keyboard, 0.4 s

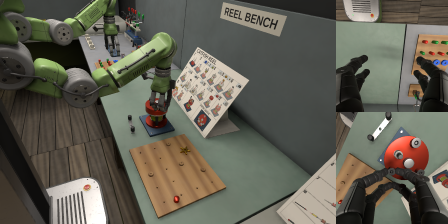R -2 460 687, 0 100 0, 43 0 90, 12, tips 18 -14 145, 18 14 146, -18 4 145, -18 -5 145. L -299 385 1141, 0 100 0, -43 0 90, 108, tips 18 62 147, 18 -62 146, -18 -62 147, -18 62 147. Base. Camera 588, 3 57 82, 100 -6 0

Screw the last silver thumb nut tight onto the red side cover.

R> a1 s2 e7 x12 thumb 0 2 -1 index 0 -3 -3 middle 0 -2 -2 ring 0 3 -3
